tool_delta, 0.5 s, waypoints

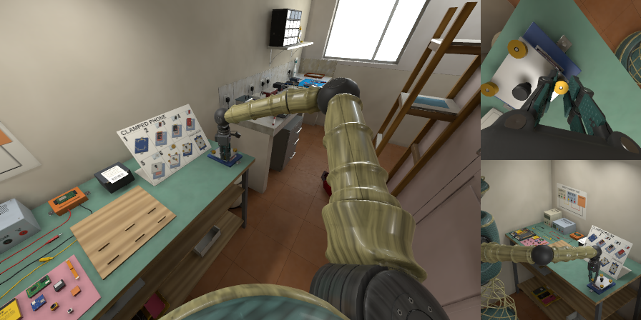R -83 575 764, 0 100 -1, -13 -1 -99, 22. Base. Camera 635, 0 62 78, 100 0 0

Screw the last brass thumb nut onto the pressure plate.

R500500500500500498515 B500500500
